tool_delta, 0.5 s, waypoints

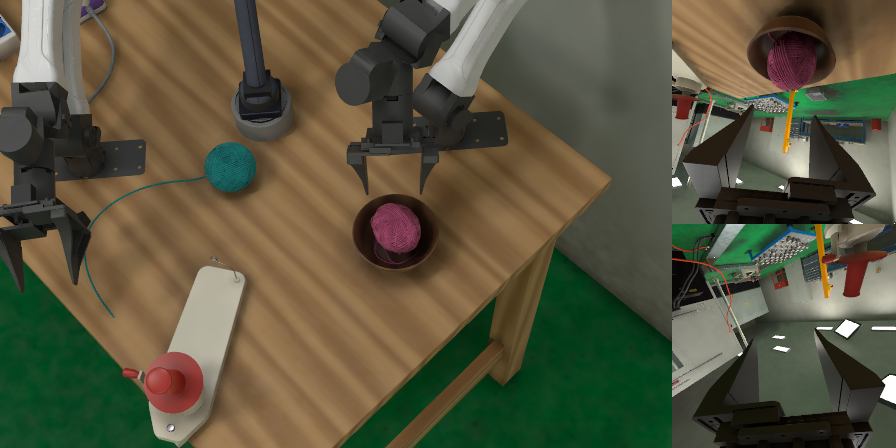R -486 1300 619, 10 17 -98, 99 -8 8, 75. L 6 1309 761, -1 70 -71, 100 0 -2, 75. Camera 1442, -5 88 47, 100 6 0

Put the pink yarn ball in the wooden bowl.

R500500500 L476499464500500500500
